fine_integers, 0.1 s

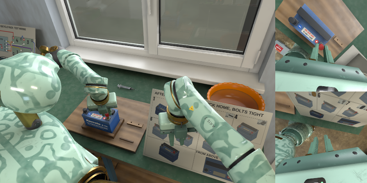R 401 -263 228, 0 -1 -100, 63 -77 1, 21. L 405 76 159, 20 19 -96, 70 -72 0, 17. Base. Camera 56 -415 772, 57 49 -66, 60 -80 -8
40146,-26270,22805,29523,10555,-1,2104,40531,7618,15881,-27890,-11342,-3901,1737,0,0,0

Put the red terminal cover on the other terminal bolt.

40156,-26258,22802,29522,10554,-3,2104,40567,7706,15432,-27890,-11341,-3898,0,7,-7,-3
